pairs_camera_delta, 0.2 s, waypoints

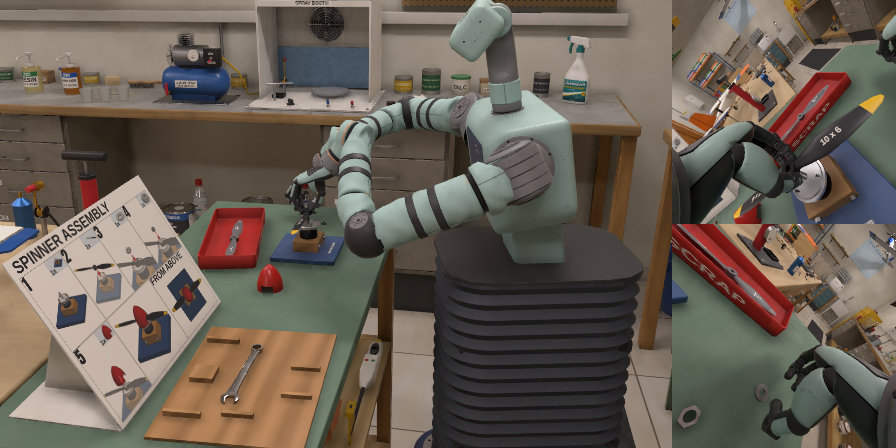R -84 -45 1923, 1 93 37, -98 -6 18, 18, tips 13 18 91, 14 61 92, 6 36 62. L -65 -35 1669, -7 93 36, 100 8 -3, 13, tips 13 -25 104, 20 -49 105, 6 -52 106. Base. Camera 683, -1 -93 -36

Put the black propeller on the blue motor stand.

R: position x=+0 y=+0 z=+0 grip=-1 thumb thumb_x=+0 thumb_y=+0 thumb_z=+0 index index_x=+0 index_y=+0 index_z=+0 middle middle_x=+0 middle_y=+1 middle_z=-1 | L: position x=+0 y=+1 z=+0 rotation rx=-0.1 ry=+0.1 rz=+0.1 grip=-13 thumb thumb_x=+1 thumb_y=-13 thumb_z=-3 index index_x=-1 index_y=+7 index_z=-2 middle middle_x=+0 middle_y=+7 middle_z=-3 | base forward=+0 left=+0 turn_left=+0.0
